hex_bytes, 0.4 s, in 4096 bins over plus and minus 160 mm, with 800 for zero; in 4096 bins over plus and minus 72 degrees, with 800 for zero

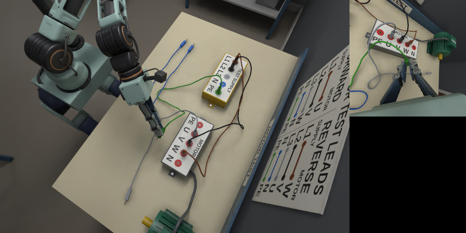R -80 577 174, 29 76 -58, -3 -59 -80, 11. Base. Camera 700, -5 94 35, 100 5 0

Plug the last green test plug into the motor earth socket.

C9170D7ED8A7971AC2FFF800800800
